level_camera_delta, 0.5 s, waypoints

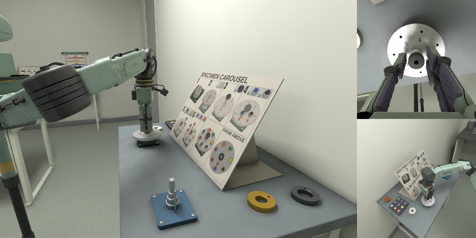R -124 234 730, 0 100 -1, 5 -1 -100, 34. Base. Camera 308, 0 28 96, 100 1 0

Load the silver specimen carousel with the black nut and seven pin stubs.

R500500500501388501500
